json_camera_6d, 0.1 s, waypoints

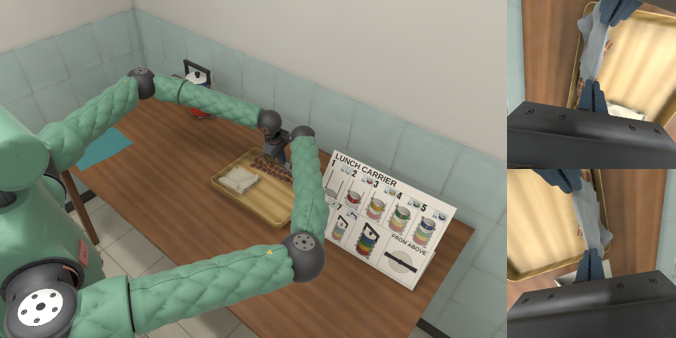R 193 14 1505, 14 56 82, 65 -68 35, 2. L 113 -34 1555, 28 62 73, -63 70 -35, 2. Base. Camera 1931, -1 -74 -68
{"right": {"position": [0.193, 0.014, 1.505], "rotation": [-0.752, -0.479, 0.453, 0.645, -0.677, 0.355], "gripper": 0.002}, "left": {"position": [0.113, -0.034, 1.555], "rotation": [0.730, 0.361, -0.580, -0.625, 0.695, -0.354], "gripper": 0.002}, "base": [0.000, 0.000, 0.000]}

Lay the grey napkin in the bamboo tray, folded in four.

{"right": {"position": [0.169, 0.048, 1.497], "rotation": [-0.752, -0.483, 0.449, 0.647, -0.672, 0.360], "gripper": 0.003}, "left": {"position": [0.088, -0.001, 1.548], "rotation": [0.728, 0.366, -0.580, -0.632, 0.686, -0.360], "gripper": 0.003}, "base": [0.001, 0.000, 0.000]}
